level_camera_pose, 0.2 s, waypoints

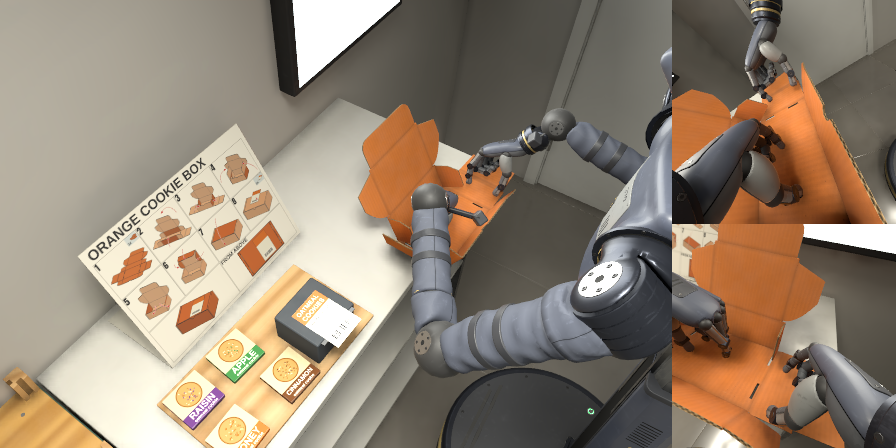R 340 1081 999, -26 89 -39, -82 1 57, 36, tips 15 12 124, 15 82 125, 6 44 74, -10 40 66, -21 39 60. L 230 1095 878, 1 100 0, -41 0 -91, 40, tips 15 -8 124, 15 -81 125, 6 -43 74, -9 -40 66, -21 -39 60. Base. Camera 1962, -1 78 63, 100 2 0
R585770500474589461418501557036t500500500i500500500m500500500r500500500l500500500 L558774470501600500459500409040t500500500i500500500m500500500r500500500l500500500 B500500500

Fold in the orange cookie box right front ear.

R577769499474589461418501557037t500499500m500499499 L557777468501600500459500409044t500505500i500503500r500500499l500500499
